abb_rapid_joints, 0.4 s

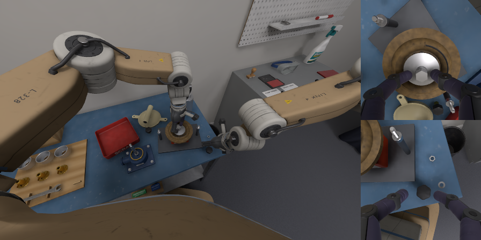R joints 98 14 -120 122 -56 -31 -88, 354 -104 91, 34 18 -92, 20 -97 -12, 39, tips 0 -28 146, 0 28 146. L joints 96 -6 -111 67 -72 12 145, 418 56 108, 0 0 -100, -94 34 0, 27, tips 0 23 146, 0 -21 146. Torso joints 503. Base. Head 7 53. Camera 96 8 604, 59 7 -80, 12 -99 0
T_ROB_R: MoveAbsJ [97.6,13.6,-120.0,121.7,-55.8,-31.0,-88.3], vmax, fine, tool0;
T_ROB_R: g_MoveTo 39.0;
T_ROB_R: Set_thumb [0.0,-27.9,146.0];
T_ROB_R: Set_index [0.0,27.6,146.2];
T_ROB_L: MoveAbsJ [95.7,-6.2,-111.0,67.4,-71.7,12.2,144.7], vmax, fine, tool0;
T_ROB_L: g_MoveTo 27.3;
T_ROB_L: Set_thumb [0.0,22.7,145.6];
T_ROB_L: Set_index [0.0,-21.2,146.1];
Set_torso [503.0];
Set_base [0.0,0.0,0.0];
Set_head [7.0,53.1];

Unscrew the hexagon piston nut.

T_ROB_R: MoveAbsJ [97.7,13.6,-120.0,121.8,-55.8,-30.9,-88.2], vmax, fine, tool0;
T_ROB_R: g_MoveTo 39.1;
T_ROB_R: Set_thumb [0.0,-27.3,145.8];
T_ROB_R: Set_index [0.0,27.7,146.1];
T_ROB_L: MoveAbsJ [101.5,-8.1,-121.5,71.6,-61.4,19.6,101.7], vmax, fine, tool0;
T_ROB_L: g_MoveTo 27.6;
T_ROB_L: Set_thumb [0.0,22.4,146.4];
T_ROB_L: Set_index [0.0,-22.1,146.2];
Set_base [-0.1,0.0,0.0];
